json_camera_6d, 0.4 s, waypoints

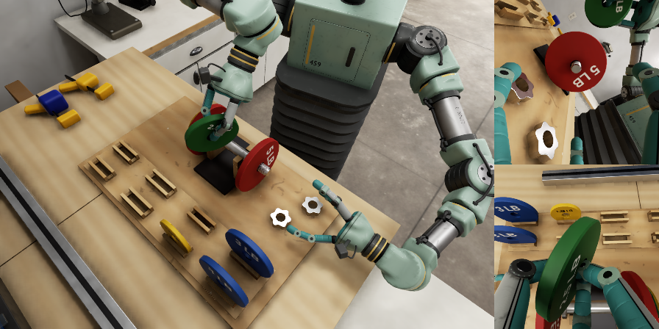R -75 -69 655, -41 85 34, -36 -49 79, 4, tips 0 -14 144, -6 -4 140, 4 9 144. L 154 92 719, -75 -54 38, 1 -59 -81, 142, tips 0 79 147, 69 -40 147, -68 -40 147. Base. Camera 738, 1 -59 -81
{"right": {"position": [-0.075, -0.069, 0.655], "rotation": [-0.838, -0.201, -0.507, -0.363, -0.488, 0.794], "gripper": 0.004, "thumb": [0.000, -0.014, 0.144], "index": [-0.006, -0.004, 0.140], "middle": [0.004, 0.009, 0.144]}, "left": {"position": [0.154, 0.092, 0.719], "rotation": [-0.664, 0.600, -0.446, 0.013, -0.587, -0.809], "gripper": 0.142, "thumb": [0.000, 0.079, 0.147], "index": [0.069, -0.040, 0.147], "middle": [-0.068, -0.040, 0.147]}, "base": [0.000, 0.000, 0.000]}

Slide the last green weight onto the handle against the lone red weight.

{"right": {"position": [0.033, -0.044, 0.654], "rotation": [-0.683, -0.111, -0.722, -0.626, -0.420, 0.657], "gripper": 0.030, "thumb": [0.000, 0.008, 0.131], "index": [-0.026, -0.015, 0.119], "middle": [0.026, -0.015, 0.117]}, "left": {"position": [0.156, 0.092, 0.719], "rotation": [-0.664, 0.603, -0.443, 0.008, -0.586, -0.810], "gripper": 0.141, "thumb": [0.000, 0.079, 0.147], "index": [0.068, -0.040, 0.147], "middle": [-0.068, -0.040, 0.147]}, "base": [0.000, 0.000, 0.000]}
